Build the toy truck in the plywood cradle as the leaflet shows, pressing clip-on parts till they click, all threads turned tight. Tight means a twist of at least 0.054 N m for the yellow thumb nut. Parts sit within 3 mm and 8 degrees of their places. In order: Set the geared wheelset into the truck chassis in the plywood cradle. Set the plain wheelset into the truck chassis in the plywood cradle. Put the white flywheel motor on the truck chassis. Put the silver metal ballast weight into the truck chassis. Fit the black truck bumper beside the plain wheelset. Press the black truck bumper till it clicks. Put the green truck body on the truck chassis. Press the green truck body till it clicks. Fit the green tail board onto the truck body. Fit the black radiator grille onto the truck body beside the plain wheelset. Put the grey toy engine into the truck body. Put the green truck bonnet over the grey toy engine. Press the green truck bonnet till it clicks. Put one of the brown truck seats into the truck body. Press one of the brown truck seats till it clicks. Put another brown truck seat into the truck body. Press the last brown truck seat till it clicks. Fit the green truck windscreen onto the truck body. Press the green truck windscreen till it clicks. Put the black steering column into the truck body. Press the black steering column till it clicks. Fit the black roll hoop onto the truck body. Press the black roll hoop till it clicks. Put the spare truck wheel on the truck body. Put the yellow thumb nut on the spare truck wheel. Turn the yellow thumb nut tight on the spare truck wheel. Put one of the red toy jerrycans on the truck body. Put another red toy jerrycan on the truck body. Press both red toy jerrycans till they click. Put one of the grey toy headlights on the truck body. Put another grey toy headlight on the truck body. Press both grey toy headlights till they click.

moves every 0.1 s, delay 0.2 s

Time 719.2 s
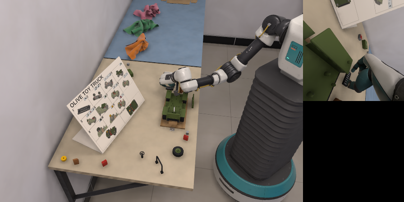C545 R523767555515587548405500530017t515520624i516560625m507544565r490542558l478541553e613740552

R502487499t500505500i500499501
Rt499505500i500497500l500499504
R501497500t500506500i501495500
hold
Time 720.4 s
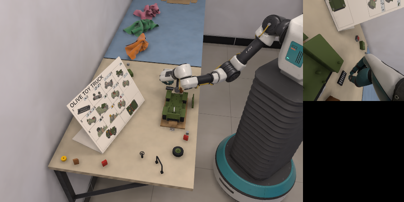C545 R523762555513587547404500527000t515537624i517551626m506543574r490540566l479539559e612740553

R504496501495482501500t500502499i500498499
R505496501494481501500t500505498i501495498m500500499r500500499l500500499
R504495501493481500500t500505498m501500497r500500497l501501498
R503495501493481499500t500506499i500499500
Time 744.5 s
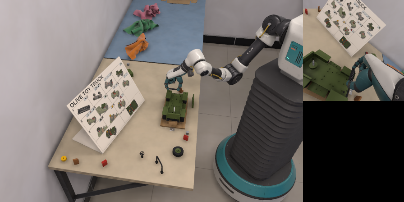C545 R528744524499600492402500519026t515518624i515573625m506545563r490542556l478542551e614741550

R508500508480500503500
R508500508480500503500
R507501507480501503500
R507501507480501503500
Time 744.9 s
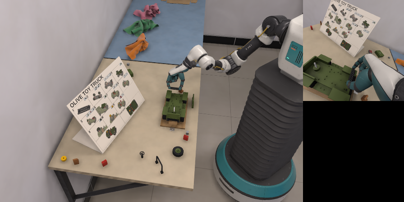C545 R531744526493594466402500519026t515518624i515573625m506545563r490542556l478542551e618741573

R507501507480501504500
R508501507481500504500
R507504506482500503500
R506507505484500503500
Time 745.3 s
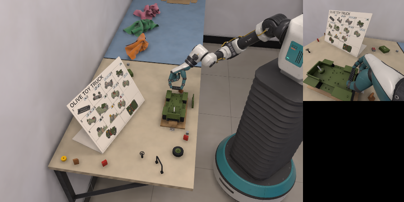C545 R534745528488579439402501521026t515518624i515573625m506545563r490542556l478542551e625728605

R504513503490500502500
R502517501495500501500
R501512499
R500505499
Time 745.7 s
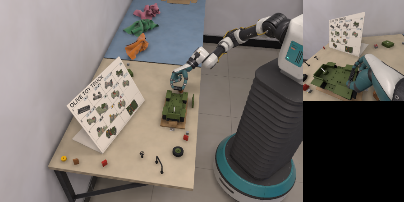C545 R536749530485566426402501520026t515518624i515573625m506545563r490542556l478542551e630724611

hold
hold
hold
hold
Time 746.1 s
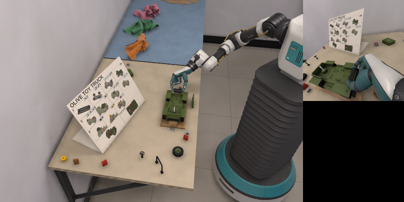C545 R536751530485565426402501520026t515518624i515573625m506545563r490542556l478542551e631726610

hold
R500499498
hold
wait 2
R501499500
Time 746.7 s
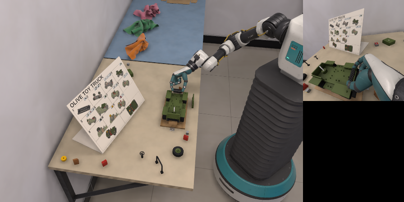C545 R535751529485565426402501520026t515518624i515573625m506545563r490542556l478542551e631726609

R501500500
R501503499
R501505499
R501503499
hold
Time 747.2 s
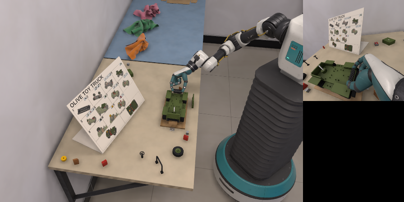C545 R535753530485565426402501520026t515518624i515573625m506545563r490542556l478542551e632727609

R501500499
hold
hold
R501500498501499500500
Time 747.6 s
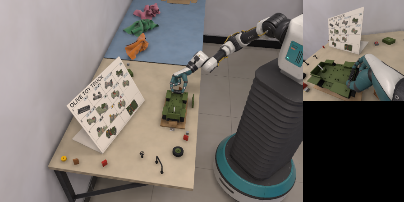C545 R535753530485565426402501520026t516518624i515574625m506545563r490542556l478542551e632728608

R501501498503499500500
hold
R501501498
R500501498
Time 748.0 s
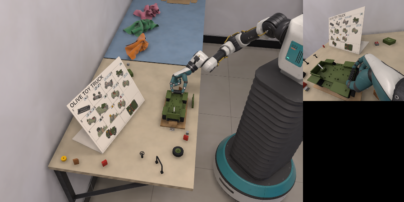C545 R536753530486567427402500519026t517518625i516574625m506545563r490542556l478542551e632728608

hold
R499501499
Rt498514497r500501500
R500501500
hold
R501501500
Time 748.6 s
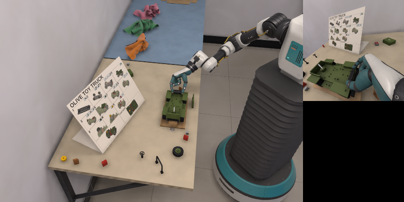C545 R535753530486567427402501519026t517518624i516573625m506545563r490543556l478542551e632728608

hold
R502500499
hold
R501500498
R500501499
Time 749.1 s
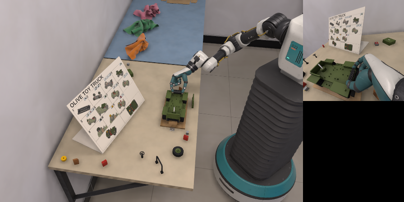C545 R536753530486567427402500519026t517518624i516574625m506545563r490543556l478542551e632728608

hold
Rt497514498
hold
hold
R500500499
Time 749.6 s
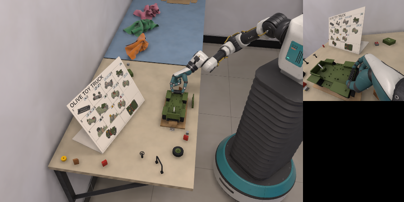C545 R536753529486567427402501519026t517518624i516573625m506545563r490543556l478542551e632728608

R500499499
hold
R501499499
R501499499500500501500
hold
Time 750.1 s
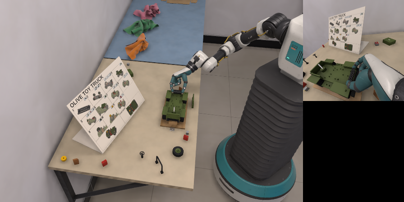C545 R535753529486567427402501519026t516518624i516573625m506545563r490543556l478542551e632728608

hold
Rt499508499i501491499
Rt500501500i500499500
Rt500498500i500502500
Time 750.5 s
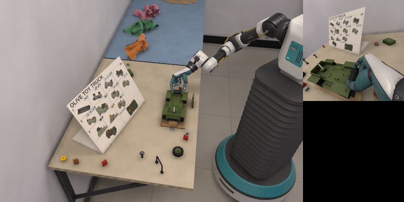C545 R535753529486567427402500519026t516518624i515574625m506545563r490543556l478542551e632728608

Rt500496500i500504500
Rt499492500i500508500m500499502r500499502l500499501
Rt499491500i500509500m500499506l500498504
Rt498490500i499510500m500498507r500498506l501498506
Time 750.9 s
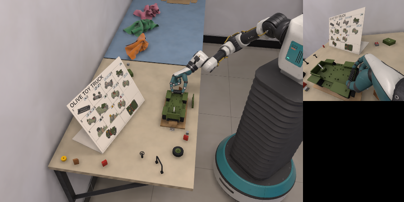C545 R536753529486567427402500519028t517517624i516575625m506544563r490543557l478542551e632728608

Rt498490500i499511500m500499507r500499504l500500504
Rt497489500i498512500m500500505l500500502
Rt497488500i498513500m500501504r500500502l500500502
Rt497489499i498510499
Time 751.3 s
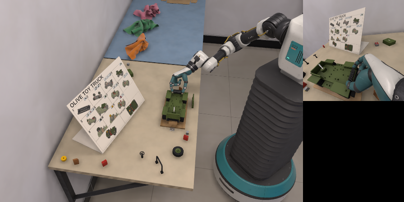C545 R536753529485567427402500519028t517516624i516577625m506543571r490541562l478540556e632728608

Rt498497500i499503500r500499504l501499503
Rt499508500i500496500
Rt500515500i501489500m500500497r500500499l501500499
Rt500519499i501484499r500500497
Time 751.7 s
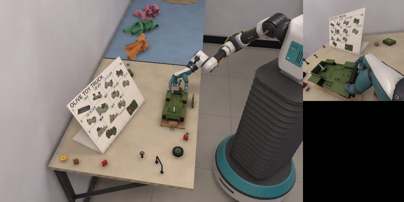C545 R536753529485566427402500519043t516507624i515586625m506544574r490540565l479539559e632728608

Ri500486499m500500497l501500497
Rt499493500i499505500m500500502r500500502l500500502
Rt498490500i499508500m500500503r500500502l500500502
Rt498489500i499509500l500500502
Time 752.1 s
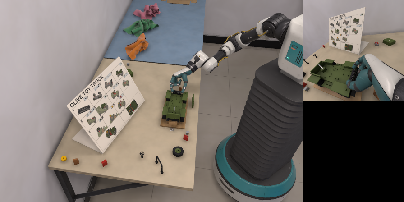C545 R536753529485567427402500519026t516519624i516576625m506544571r491540563l479539557e632728608

Rt497489500i499509500r500500501l500500501
Rt497488500i499510500
Rt497487500i499511500
Rt497487500i499512500
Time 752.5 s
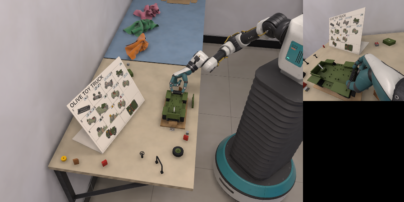C545 R535753529485567427402500519030t517516624i515578625m506544574r491540566l479539560e632728608

Rt496493500
Ri499511500
Ri499512500
Ri499505500
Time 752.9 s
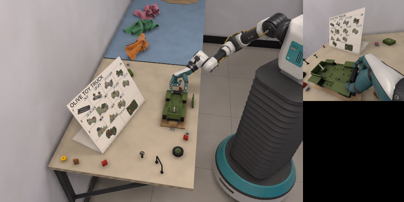C545 R536753529485566427402500519039t516509625i515583625m506544574r491540566l479539560e632728608

Rt496496499i499503500
Ri499502500
R501498500t495496499i499501500
R500491500t495497500i499500500
R500484499i499499500
R501480499t500501500i501496500
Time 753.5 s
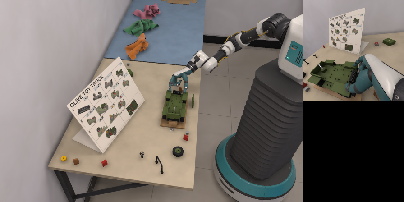C545 R535752529485567427402500520042t515509624i515587626m506544574r491540566l479539560e632728608

R502483499t503504500i501495500
R501490499t504505500
hold
hold
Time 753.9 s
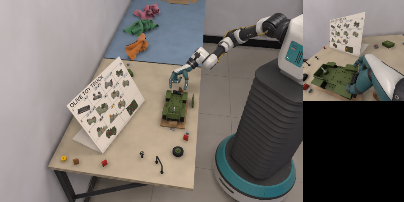C545 R536746530486567427402500520040t513509624i515583626m506544574r491540566l479539560e628721613

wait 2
Rt500496501i501505501m500501507
Rt500489501i504512501m499510530
Rt500484500i505519499m499538547
Rt500483498i506514498m501559539
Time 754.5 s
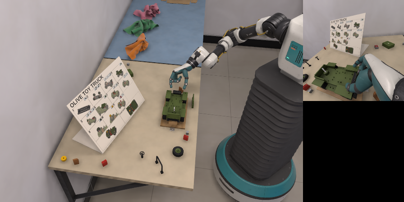C545 R535746530486567427402500519039t515510624i515584626m506544576r491540566l479539560e628721613

Rt500488498i505510498m501551518
Rm501522502
Rm500508499
Rt500499500
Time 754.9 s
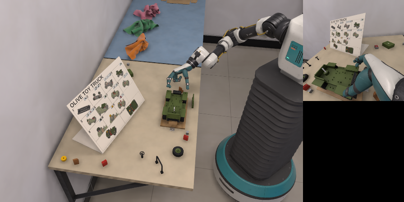C545 R535746530486567427402500519096t515489623i523605625m506602626r491540566l479539560e628721613

hold
R501494499t500509501i500491501m500489500
R501483499501499500500t500513501i500488501m500487500
R501475498502495500500t500514501i500487500m500487500
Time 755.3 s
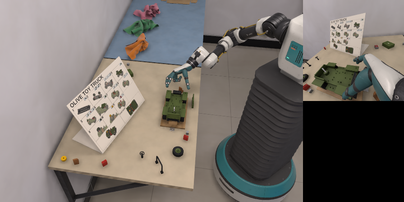C545 R535746530486567427402500519096t515488623i523606624m506606625r491540566l479539560e628721613

R502477497505490499500i500489500m500488501
R503484495507485499500i500488500m500488500
R503491495509482500500t500503498i500488500m500488500
R502496495509482501500t500510500i500488500m500489500
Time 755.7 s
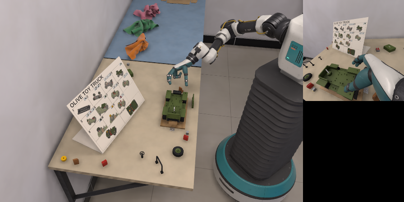C545 R536738529493570429401500510068t515504625i523588625m506587626r491540566l479539560e618701621

R502497495509482501500t500512500i500495500m500495500
R503497494508482501500t500511500i500496500m500496500
R504498494508482502500t500501500
R504498494508482503500t500504499i500495499m500495499r500500499l500500499
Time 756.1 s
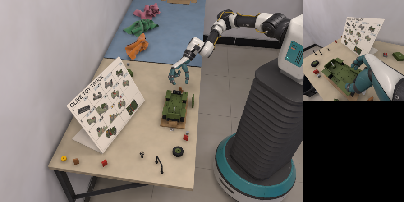C545 R538737528509578438401500485047t515514625i523576625m506575625r491540566l479539560e614697620

R504498494509481503500t500500499i500499500m501500500r499500500l500499500
R505498494508481503500t500506500i500498500m500498500l500500499
R505498494508481504500t500502500i500502500m500502500r500500501l500500501
R504497496508482505500
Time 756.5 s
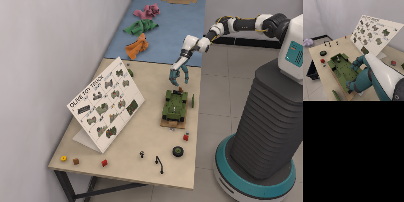C545 R539737526520584450407500464040t515517624i523572625m506572625r490540565l479539559e612704615

R502497499507482506500
R498498505507481506500
R493498513507481506500
R489498519506482506500
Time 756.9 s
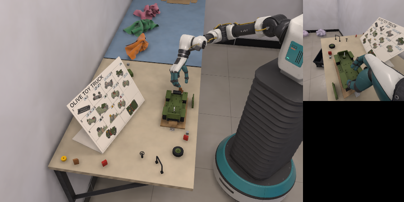C545 R540737526525590465419500441039t515520624i523574625m506574625r490540566l478539560e609711608

R486498524505482507500
R485498526505482507500
R484497527505482507500
R485498526505482508500
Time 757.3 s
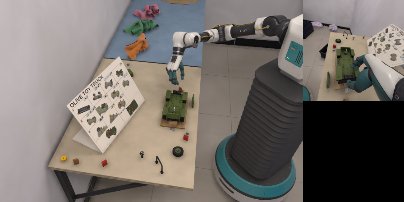C545 R536737533525595479437500422039t515520624i523574625m506574625r490540566l478539560e604710605

R485498527504482508500
R485498528503482508500
R485497528503482508500
R485498528503481509500
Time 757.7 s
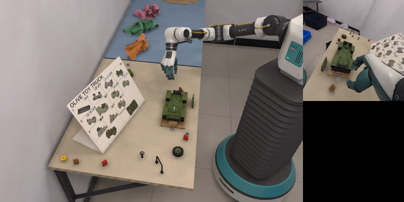C545 R529737547518598492461500408040t515520624i523574625m506574625r490540566l478539560e599707601

R486498527502482509500
R486500527501482509500
R487505526501483508500
R490513521501486507500
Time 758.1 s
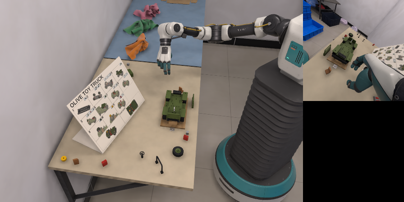C545 R523737557509600498483500401040t515520624i523574625m506574625r490540566l478539560e596706598

R495520512501492504500
R500520504
R502511500
hold
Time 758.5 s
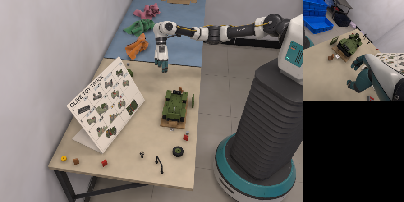C545 R518744566500600500502500400040t515520624i523574625m506574625r490540566l478539560e593706593

hold
hold
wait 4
B501499500
B507494500
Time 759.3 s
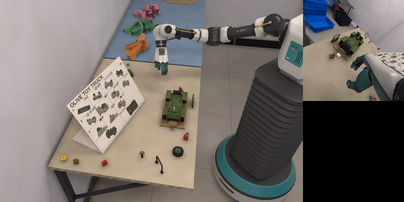C545 R518746566500600500502500400040t515520624i523574625m506574625r490540566l478539560e593707593

R502498500 B516487501
B526479502
B535473502
B541467502
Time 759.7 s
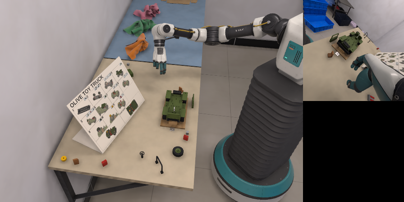C545 R512745566499600500502500400040t515520624i523574625m506574625r490540566l478539560e585707593

R499500498 B545464503
B546463503
B546463503
B542466502
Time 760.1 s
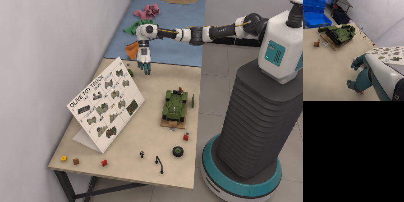C545 R487746567500600500503500400040t515520624i523574625m506574625r490540566l478539560e561707595

B538470502
B531476502
B521483502
B512490501
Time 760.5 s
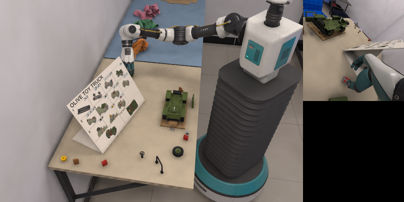C545 R466746568500600500504500400040t515520624i523574625m506574625r490540566l478539560e541707597

hold
hold
hold
hold
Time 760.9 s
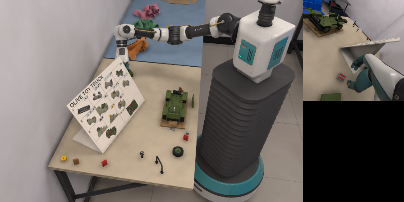C545 R462746568500600500504500400040t515520624i523574625m506574625r490540566l478539560e537707598

hold
hold
hold
hold
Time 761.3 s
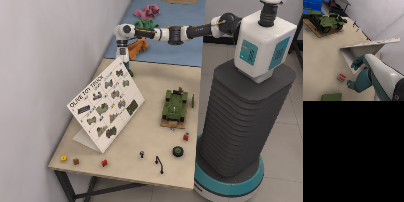C545 R463746568500600500504500400040t515520624i523574625m506574625r490540566l478539560e537707597

hold
hold
R501511500
R501523500
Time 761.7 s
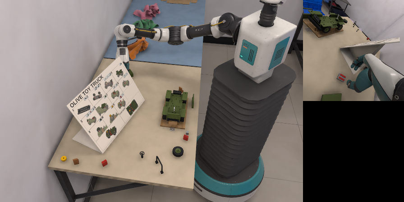C545 R463746568500600500504500400040t515520624i523574625m506574625r490540566l478539560e537707597

R501530499
R501526500
R502516499500499500500
R502505500
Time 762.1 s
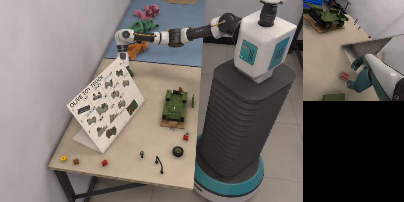C545 R462755568500600500504500400040t515520624i523574625m506574625r490540566l478539560e537709595

hold
hold
hold
R502505499
R501512498
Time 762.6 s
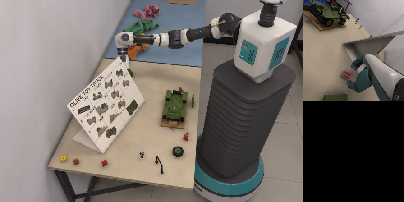C545 R462758568500600500505500400040t515520624i523574625m506574625r490540566l478539560e537711593

R502518497
R501518497499501501500
R502517498
R502513500
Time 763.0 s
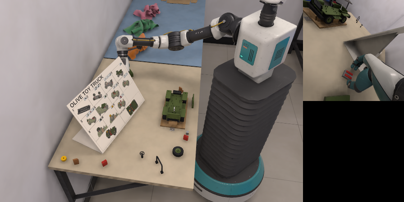C545 R462764567500600500505500400040t515520624i523574625m506574625r490540566l478539560e537712590

R502507500
hold
hold
Rt500504500i500496500m500496500
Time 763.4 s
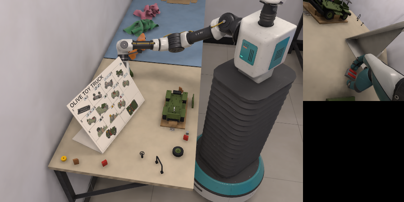C545 R462769567500600499504499400040t515520624i523574625m506574625r490540566l478539560e537714588

hold
Rt500504500i500496500m500496500
Rt500503500i500496500m500496500
Rt500503500i500496500m500496500
Ri500496500m500496500
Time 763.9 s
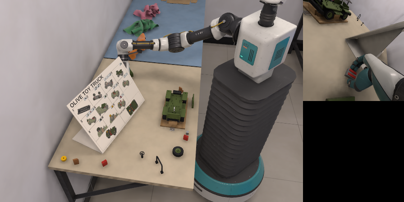C545 R462769567500600499504499400032t515523624i523570625m506570625r490540566l478539560e537714588

Rt500503500i500496500m500496500
Ri500496500m500496500
Rt500498500i500498500m500498500
Rt500504499m500499499r500500499l500500499
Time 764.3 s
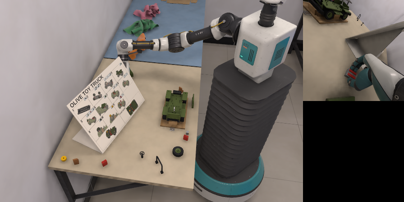C545 R462769567500600499504499400025t515526624i523565625m506565625r490540566l478539560e537714588

Rt501511498i500497499m500497499r500500497l501500497
Rt501515496i499495498m500495498
R502496499t501513497r500500497l501501497
R502486499t501513497i499493498m500493497r500500497l501500497
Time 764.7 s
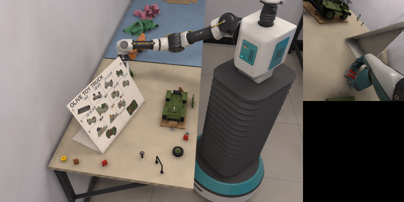C545 R462769567500600499504499400022t515527624i524564625m506564625r490540564l479539558e537714588

R502476500r500500497l501500498
R502470500r500500497l500500498
R502472500m499493498r500500497l500500498
R502481499
